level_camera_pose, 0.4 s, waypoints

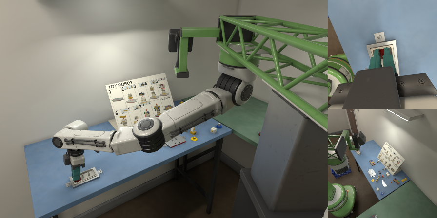R -380 702 691, -15 98 -10, -55 0 83, 10. Base. Camera 733, 0 47 88, 100 -1 0
R405676423485598490445500583010 B500500500

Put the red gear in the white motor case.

R405676423485598490446501584025
